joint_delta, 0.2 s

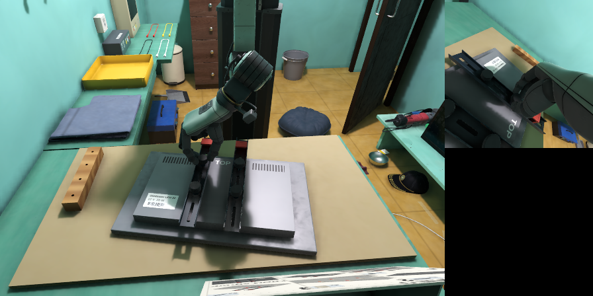R joints -11 15 103 -40 -111 72, 575 -29 108, 0 0 -100, 20 -98 0, 18, tips 19 37 148, 31 75 150, 8 74 149, -13 52 67. Torso joints 684. Base. Camera 1128 142 595, -76 -16 -62, -20 98 -1

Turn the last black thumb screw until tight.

R499502496498500502485t504510498i499495499m500497499r500500500 B500500500
